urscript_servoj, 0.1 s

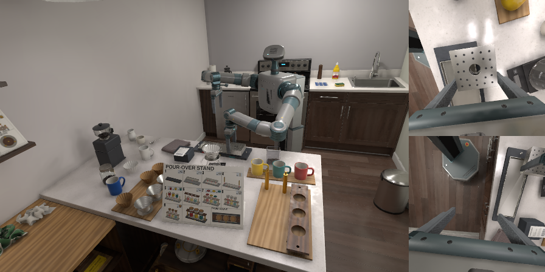R joints 100 33 -81 116 -76 99 -47, 512 -120 267, 0 0 -100, 75 67 0, 128. L joints 70 40 -71 110 77 -101 17, 570 205 80, 0 1 -100, 75 66 0, 108. Torso joints 790. Base. Camera 1239 1510 923, -30 -84 -45, -92 38 -10
servoj([1.7509, 0.5768, -1.4202, 2.0176, -1.3299, 1.7262, -0.8289]) # right
rq_move(0) # right
servoj([1.2213, 0.7058, -1.2360, 1.9195, 1.3496, -1.7579, 0.2989]) # left
rq_move(40) # left
set_torso([0.790])
set_base([0.000, 0.000, 0.0000])

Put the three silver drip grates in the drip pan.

servoj([1.7505, 0.5779, -1.4199, 2.0182, -1.3299, 1.7256, -0.8292]) # right
servoj([1.2071, 0.7040, -1.2422, 1.9153, 1.3335, -1.7455, 0.2952]) # left
rq_move(61) # left
set_base([0.000, 0.000, 0.0002])
